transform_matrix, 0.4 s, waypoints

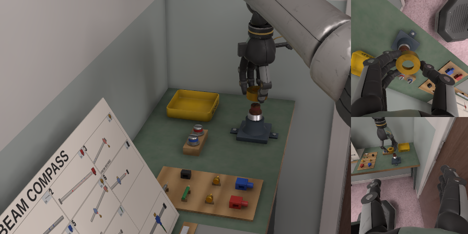R 463 -298 296, 65 58 -50, 68 -74 2, 126, tips 0 -75 145, 23 74 147, 0 74 147, -23 74 147. L 640 62 134, 1 1 -100, -98 21 0, 45, tips 0 29 144, 23 -26 146, 0 -34 147, -23 -23 146. Base. Camera -457 796 778, 80 -37 -48, -43 -90 -2
right matrix: 0.352 0.676 0.648 0.463 0.349 -0.737 0.579 -0.298 0.868 0.022 -0.496 0.296; gripper: 0.126; thumb: 0.000 -0.075 0.145; index: 0.023 0.074 0.147; middle: 0.000 0.074 0.147; ring: -0.023 0.074 0.147
left matrix: -0.205 -0.979 0.005 0.640 -0.979 0.205 0.010 0.062 -0.011 -0.003 -1.000 0.134; gripper: 0.045; thumb: 0.000 0.029 0.144; index: 0.023 -0.026 0.146; middle: 0.000 -0.034 0.147; ring: -0.023 -0.023 0.146
base: 0.000 0.000 0.000

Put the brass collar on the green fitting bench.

right matrix: 0.353 0.676 0.647 0.464 0.350 -0.737 0.578 -0.297 0.868 0.022 -0.497 0.296
left matrix: -0.879 -0.477 -0.006 0.615 -0.477 0.879 0.009 0.082 0.001 0.011 -1.000 0.127; gripper: 0.030; thumb: 0.000 0.003 0.135; index: 0.023 -0.014 0.143; middle: 0.000 -0.012 0.142; ring: -0.023 -0.015 0.143
